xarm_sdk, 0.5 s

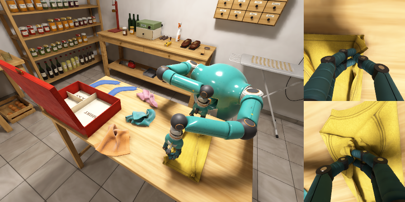R 382 84 61, -1 -1 -100, -5 100 -1, 0, tips 0 -9 145, 12 3 146, -12 2 147. L 656 139 36, 7 4 -100, 35 -94 -1, 0, tips 0 5 146, 12 -4 147, -12 -5 145. Base. Camera 1008 364 714, -51 -58 -63, -77 63 5
right.set_servo_cartesian([382.2, 83.7, 60.8, -179.6, -0.4, -177.2])
right.set_gripper_position(0)
right.move_thumb(0.0, -9.5, 145.0)
right.move_index(11.5, 2.5, 145.9)
right.move_middle(-11.5, 2.1, 146.6)
left.set_servo_cartesian([656.2, 138.6, 36.1, -179.4, -4.6, 20.3])
left.set_gripper_position(0)
left.move_thumb(0.0, 4.9, 145.9)
left.move_index(11.5, -4.3, 147.1)
left.move_middle(-11.5, -4.7, 145.2)
base.move(0.0, 0.0, 0.0)

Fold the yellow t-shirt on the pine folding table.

right.set_servo_cartesian([375.1, 102.8, 45.5, -179.5, -0.4, -184.1])
right.set_gripper_position(1)
right.move_thumb(0.0, 16.5, 130.0)
right.move_index(11.5, -16.2, 135.3)
right.move_middle(-11.5, -19.2, 134.1)
left.set_servo_cartesian([654.0, 144.6, 31.5, -179.3, -4.6, 20.3])
left.move_thumb(0.0, -23.4, 127.8)
left.move_index(11.5, 18.7, 134.1)
left.move_middle(-11.5, 14.8, 135.1)
